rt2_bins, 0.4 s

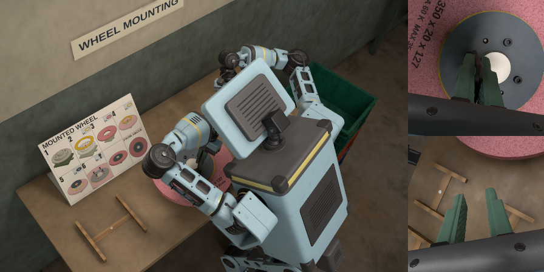R 423 -183 203, -36 41 -84, 88 46 -16, 24. L 361 82 166, -2 37 -93, 100 6 0, 6. Base. Camera -182 931 1733, 31 -49 -81, -79 -61 6

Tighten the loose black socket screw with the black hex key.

0 128 128 128 128 128 128 200 124 128 128 129 128 144 255 128 128 128
